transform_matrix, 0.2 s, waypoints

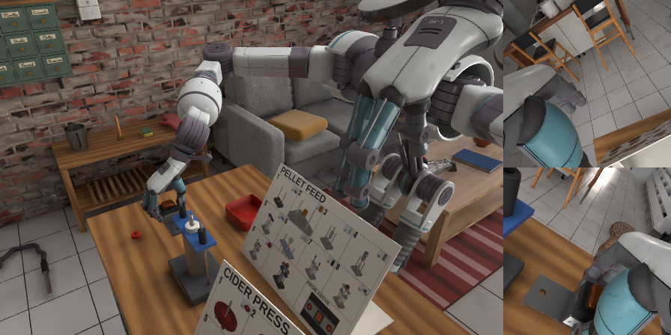R 790 -156 111, 0 0 -100, 100 5 0, 44, tips 21 25 153, 34 89 155, 9 89 154. L 679 524 577, 0 0 -100, -98 -19 0, 119, tips 21 14 152, 30 -130 154, 6 -130 154. Base. Camera 989 773 793, -40 -76 -51, -87 48 -3
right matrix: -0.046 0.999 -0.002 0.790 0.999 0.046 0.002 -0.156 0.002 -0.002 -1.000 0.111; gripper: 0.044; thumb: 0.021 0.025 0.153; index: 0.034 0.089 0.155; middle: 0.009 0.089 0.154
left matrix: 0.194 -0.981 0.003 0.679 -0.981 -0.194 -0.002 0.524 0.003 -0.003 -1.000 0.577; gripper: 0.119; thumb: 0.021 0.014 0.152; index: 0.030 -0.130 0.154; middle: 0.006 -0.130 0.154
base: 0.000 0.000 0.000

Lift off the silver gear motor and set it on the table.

right matrix: -0.057 0.998 -0.003 0.789 0.998 0.057 -0.001 -0.155 -0.001 -0.003 -1.000 0.054; gripper: 0.030; thumb: 0.023 0.051 0.147; index: 0.032 0.074 0.152; middle: 0.008 0.077 0.150
left matrix: 0.189 -0.982 -0.001 0.679 -0.982 -0.189 -0.005 0.523 0.005 0.002 -1.000 0.576
